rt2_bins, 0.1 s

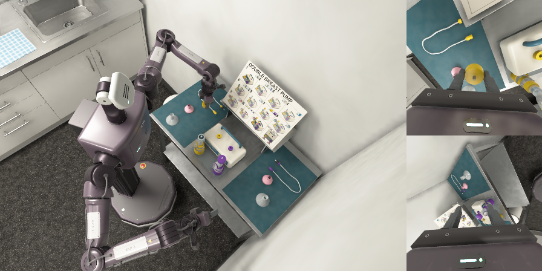R 521 -190 346, 41 56 -72, -73 -28 -63, 59. L 318 448 176, 0 1 -100, 48 -88 -1, 44. Base. Camera 481 -432 1553, -7 44 -90, 95 31 7

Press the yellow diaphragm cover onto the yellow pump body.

0 128 128 128 128 128 128 117 130 122 131 127 128 126 176 128 128 128
